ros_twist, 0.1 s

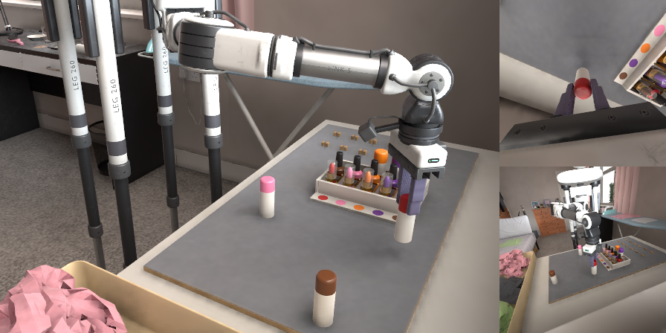R 853 46 125, 1 1 -100, -85 53 0, 30. Base. Camera 1224 -638 540, -69 59 -43, 65 76 0

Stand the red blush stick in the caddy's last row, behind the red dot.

twist: {linear: {x: -0.129, y: 0.078, z: 0.159}, angular: {x: 0.00, y: 0.00, z: 0.00}}
gripper: {position: 0.026}
cmd_vel: {linear: {x: 0.000, y: 0.000}, angular: {z: 0.00}}
